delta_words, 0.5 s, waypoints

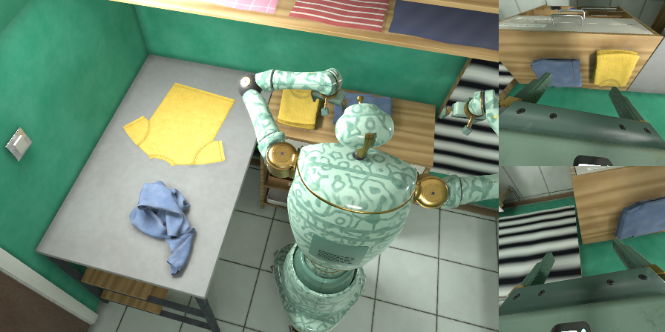R 764 1223 988, 7 90 43, -98 0 18, 110. L 285 1229 1072, 17 93 33, -89 0 46, 110. Base. Camera 1501, -2 84 54, 100 2 0

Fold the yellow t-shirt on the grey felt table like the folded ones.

R left 1 near 1 L near 2 B535501500
